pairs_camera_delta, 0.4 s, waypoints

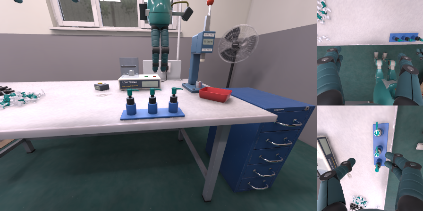R -3 -137 359, -3 78 63, 11 63 -77, 69, tips 0 -44 145, 12 43 147, -12 43 147. L -290 -280 293, 0 93 38, 100 -2 4, 126, tips 0 75 145, 12 -74 147, -12 -74 147. Camera 191, 0 -93 -38

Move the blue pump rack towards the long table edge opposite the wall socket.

done
